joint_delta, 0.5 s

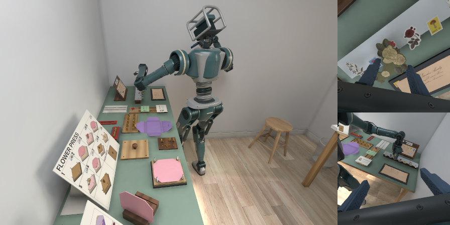R joints 44 49 -4 129 -65 85 -40, 338 -141 432, 11 87 -47, 92 9 39, 110. L joints 27 52 -28 101 -122 101 49, 429 352 88, 0 1 -100, 38 -92 -1, 56. Torso joints 446. Base. Camera -1048 890 754, 75 -42 -51, -47 -88 5

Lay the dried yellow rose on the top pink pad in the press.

L500500500501500500500499 B480508520
